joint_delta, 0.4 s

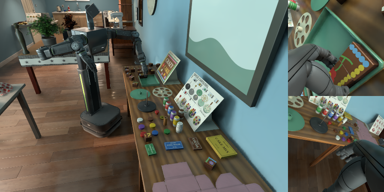R joints 125 104 -114 134 -108 71 -148, 393 -379 288, 0 0 -100, 100 0 0, 81, tips 13 -10 103, 18 89 104, 3 90 105, -11 90 102, -24 88 86. L joints 83 48 -119 93 60 -33 13, 539 243 40, 3 32 -95, -69 69 21, 38, tips 12 -13 104, 19 -63 105, 5 -63 105, -8 -34 49, -18 -33 44. Torso joints 777. Base. Camera 1364 -1234 806, -42 74 -53, 87 50 2

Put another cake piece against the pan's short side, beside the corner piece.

Rt500500500 L508506501511504492498502t500501500i500499500m500499500r500501500l500500500 B500500500
